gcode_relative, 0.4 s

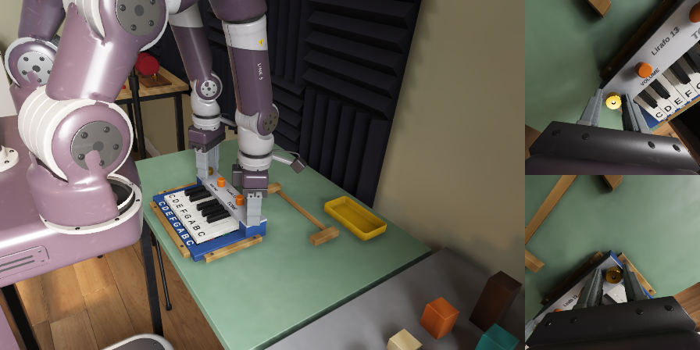R 373 -113 58, 0 0 -100, -49 -87 0, 36. L 372 106 58, 0 0 -100, -85 -53 1, 36. Base. Camera 16 -668 541, 48 71 -50, 84 -54 5

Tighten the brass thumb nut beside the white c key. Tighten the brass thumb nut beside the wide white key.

T1 G91 G1 X-0.8 Y0.3 Z0.0 A-0.1 B-0.3 C16.8 S12.2
T2 G91 G1 X0.1 Y-0.9 Z0.7 A0.3 B0.2 C16.2 S12.2
